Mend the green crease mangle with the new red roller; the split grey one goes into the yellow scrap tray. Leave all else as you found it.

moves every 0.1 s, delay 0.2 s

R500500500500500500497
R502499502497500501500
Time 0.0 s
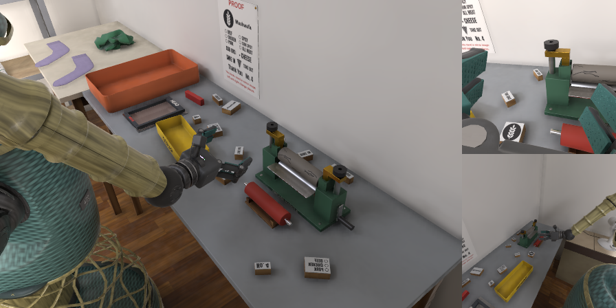C538 R492636433560520578569538438112e409529336

R504498505493499502493
R506496508489498503500
R509495509486498504488
R510496510483497505500
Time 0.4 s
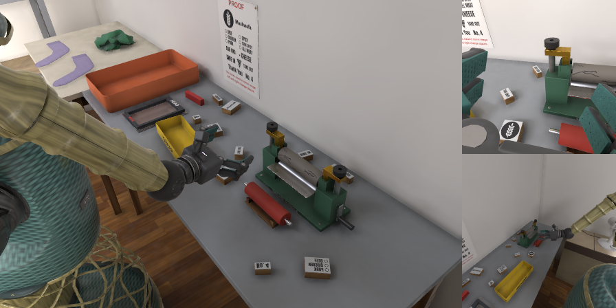C538 R494636435558528576569533435110e405526340

R510495511483497505496
R511495511483496505500
R511495511483496506495
R511495509483496506500
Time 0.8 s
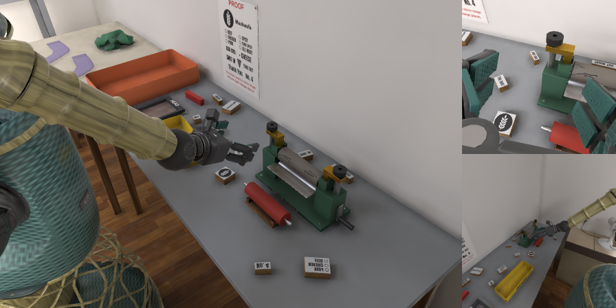C538 R498634439553548570570522432096e401523343

R511494508484496505500e540546440
R511495506485495506496e539541462
R509495510484494507500e536531484
R509495511484493507495e531520502
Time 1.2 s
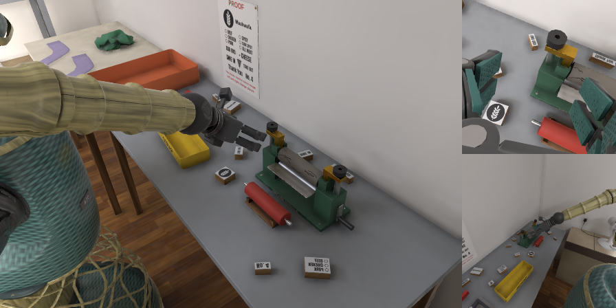C538 R503632443546567558573509432088e413536324

R510496510485493507500e527511513
R510496510485493507495e525507521
R510495511485493507500
R510495511485493508496
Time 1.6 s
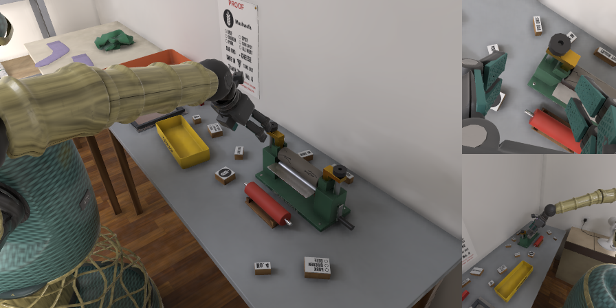C538 R508629447533584543579500439078e427546323

R510495510485493508500
R510495511486492508495
R510494511486492509500
R511495510486493509496
